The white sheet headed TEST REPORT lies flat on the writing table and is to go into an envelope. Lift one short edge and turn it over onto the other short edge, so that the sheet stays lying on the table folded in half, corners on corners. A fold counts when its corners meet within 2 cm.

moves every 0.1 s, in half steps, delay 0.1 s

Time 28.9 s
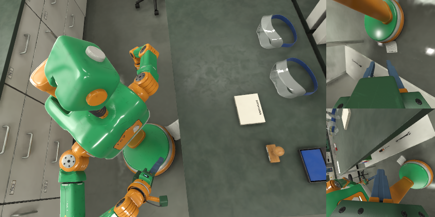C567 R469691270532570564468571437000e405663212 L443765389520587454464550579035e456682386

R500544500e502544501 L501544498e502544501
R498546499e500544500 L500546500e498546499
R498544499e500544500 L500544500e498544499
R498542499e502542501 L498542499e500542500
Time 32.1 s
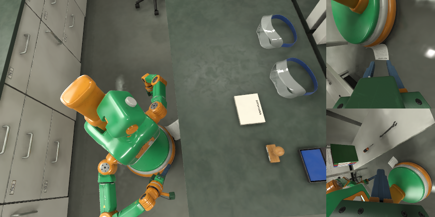C567 R469759269532570564468571438000e406732212 L443833389520587454464550579035e457750386

hold
hold
R500504500 L500504500
R500512500e502508501 L500512500e498512499
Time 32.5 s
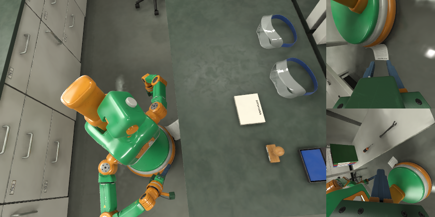C567 R469760269532570564468571438000e406733212 L443834389520587454465550579035e457751386

R498524499e500522500 L500522500e500524500
R499536497e500534500 L500534500e502534501
R501546498e500544500 L500544500e498544499
R500554500e500548500 L500554500e493552497
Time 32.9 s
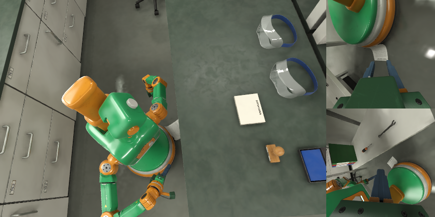C567 R469764269532570564468571437000e406737212 L443838389520587454465550579035e457755386

R500554500e500548500 L500554500e493552497
R498548499e500544500 L498548499e498546499
R498546499e500544500 L498546499e500546500
R500546500e502546501 L500546500e500546500
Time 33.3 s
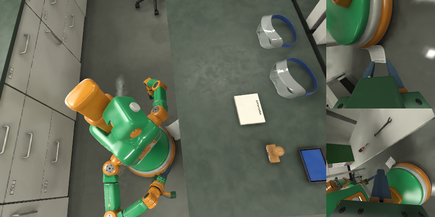C567 R469775269532570564468571437000e405747212 L443849389520586454465550579035e456766386

R500544500e502546501 L500544500e500544500
R501540498e502542501 L500540500e502540501
R499542497e502540501 L500540500e502540501
R500544500e502542501 L500542500e500542500
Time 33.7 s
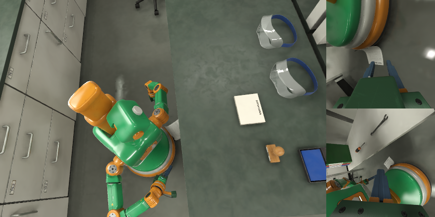C567 R469783270532570564468571437000e406756212 L443857389520587454465550579035e456775386

R500542500e502542501 L500542500e500544500
R500540500e502540501 L500542500e500542500
R498542499e500540500 L500542500e500542500
R498542499e500540500 L500540500e502540501
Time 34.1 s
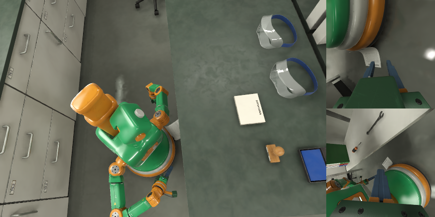C567 R469793269532570564468571437000e406765212 L443867389520587454465550579035e456784386

R500542500e502542501 L500540500e502540501
R500540500e502542501 L500540500e502540501
R500534500e503538499 L500534500e505536502
R499524497e503528499 L500524500e507526503
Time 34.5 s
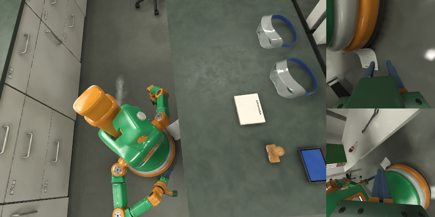C567 R469802270532570564468571437000e406774212 L443876389520587454464550579035e456793386

Re500514500
hold
R500502500
hold
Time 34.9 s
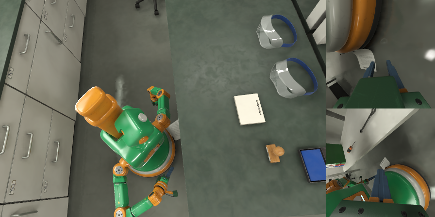C567 R469805269532570564468571438000e406777212 L443879389520587454465550579035e457796386

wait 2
R500504500 L500500500
R500510500e502508501 Le507502503
R498518499e502516501 Le512504508
R498522499e500524500 L500498500e515506507
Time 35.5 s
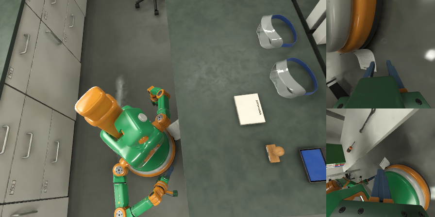C567 R469806269532570564468571437000e406778212 L443879389520587454464550579035e457796386

R500528500e502528501 Le516510507
R500534500e502532501 Le520516505
R501538498e502536501 L498500499e523524504
R499540497e500540500 Le523528502
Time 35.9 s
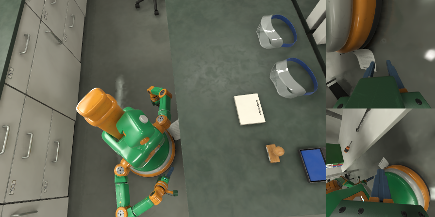C567 R469811270532570564468571437000e406784212 L443879389520587454464550579035e461798388

R498542499e500542500 L499500502e522530501
R500542500e502542501 Le519530502
R500544500e502542501 Le520532500
R500542500e502542501 Le518534499
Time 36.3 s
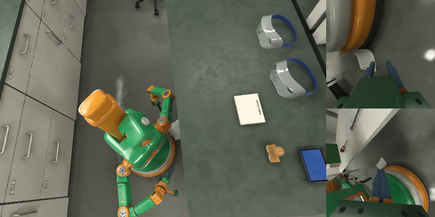C567 R469820269532570564468571437000e406793212 L443878389520587454465550579035e466804388

R500538500e502540501 Le513532499
R500534500e502534501 L500502500e511528500
R498530499e500530500 Le506524501
R498524499e500524500 Le504520500
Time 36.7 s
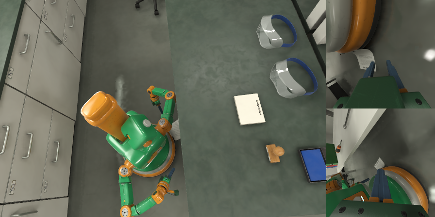C567 R469828270532570564468571437000e406801212 L443879389520587455464550579035e469810388

R500518500e500516500 Le503514499
R501512498e500508500 L500502500
Re500504500
hold
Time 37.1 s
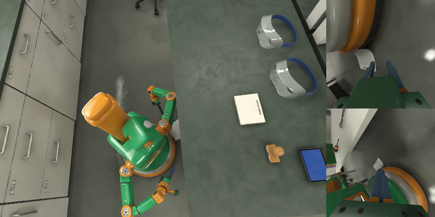C567 R469832270532570564468571437000e406805212 L443878389520587454465550579035e470813388

hold
L501502498497494503500
L502500495492486507505e498510499
L503500493486480511500
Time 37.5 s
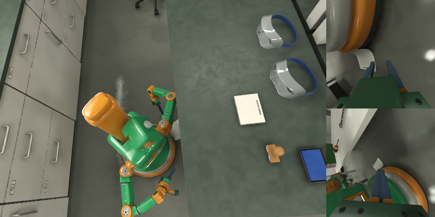C567 R469832269532570564468571437000e406805212 L443879389520586454463551578035e470814388

L506500492483474514506e495518498
L507498490480470515500
L507498490480470515503
L505498489481472513500
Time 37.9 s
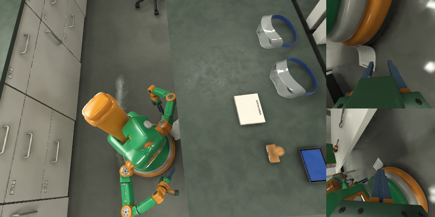C567 R469832269532570564468571437000e406805212 L444878387521582447445555563042e469817387

L507500490481472513500
L505500489480470515500
L505498489480470515503
L506498487480470515500
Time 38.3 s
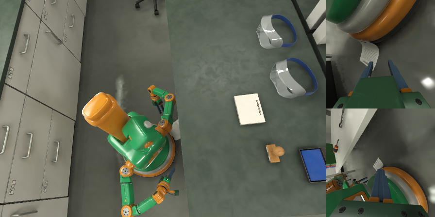C567 R469832269532570564468571437000e406805212 L446878385524576440428555541045e466818388

L506498487480470515500
L506498487480470515500
L505498489482472516500
L506500487480472515500
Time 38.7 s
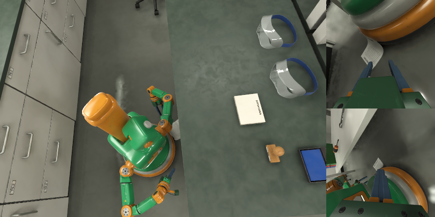C567 R469832269532570564468571437000e406805212 L447878382530570435415551516048e463820387

L505502485480470515500
L503502484480470515500
L502502481480472515500
L498504479480472515500
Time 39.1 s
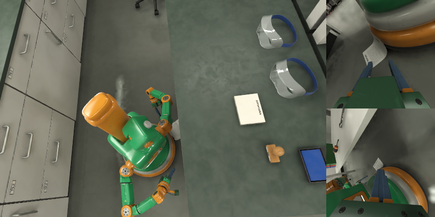C567 R469832269532570564468571437000e406805212 L448878379536565433409541490048e460822387

L499504478480470515500e483502499
L497504477480470515500
L497504477480472515500
L496504480484478512500
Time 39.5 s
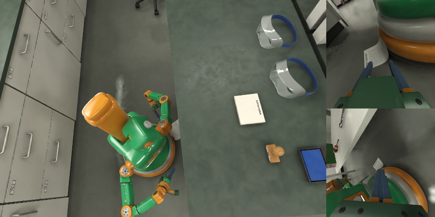C567 R469832269532570564468571437000e406805212 L447879375544559433410527465048e457823386

L498504486489484510500
hold
hold
L500500500500500500500
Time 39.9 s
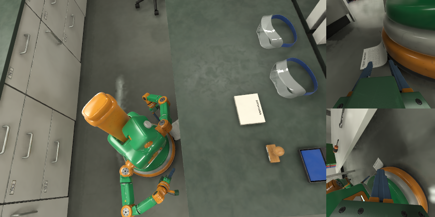C567 R469832269532570564468571437000e406805212 L447879372549557433414517452048e455824386

hold
L500502500
L504512502504504495500
L505524502509508489500
L508540501517510481500
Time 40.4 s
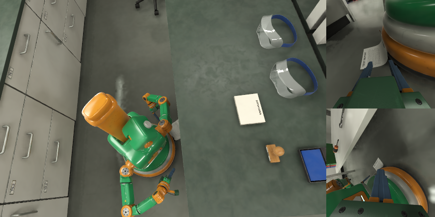C567 R469832269532570564468571437000e406805212 L447880372549557433414519453048e455825386

L509550500523510478500
L509554491527508475500
L506550481524504476500
L507538475515502485500
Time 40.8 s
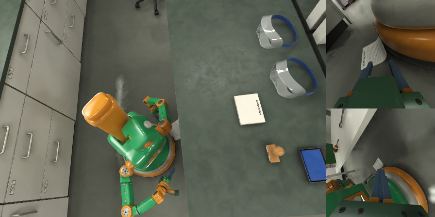C567 R469832269532570564468571438000e406805212 L449891371554558439416542464048e451829383

L509522475
L511510476
L513504480
L514502482
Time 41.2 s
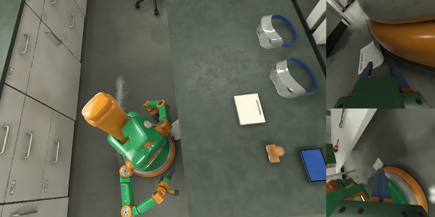C567 R469832269532570564468571438000e406805212 L451896366557558442418547467048e452831382

L515500485
L511498490
hold
hold
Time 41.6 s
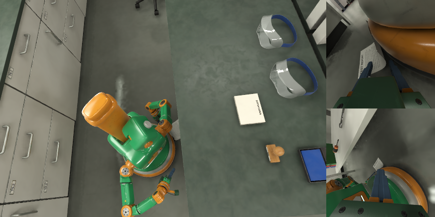C567 R469832269532570564468571438000e406805212 L454896363557558442418547467048e456830383

hold
hold
hold
L502500501
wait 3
L508500497
